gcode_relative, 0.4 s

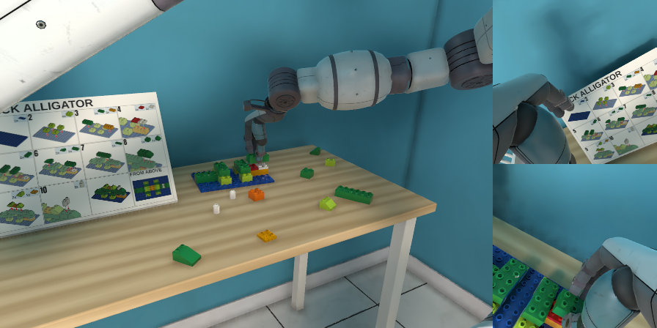R 730 -135 812, 4 -1 -100, 98 -21 4, 26, tips 21 36 153, 29 81 154, 6 82 154. L 637 451 1133, 0 0 -100, -100 0 0, 119, tips 21 14 152, 30 -130 154, 6 -130 154. Base. Camera -151 461 1199, 78 -50 -37, -53 -85 1

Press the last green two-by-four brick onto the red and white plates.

T1 G91 G1 X-1.5 Y1.0 Z-9.6 A-0.1 B-0.7 C0.0 S11.1
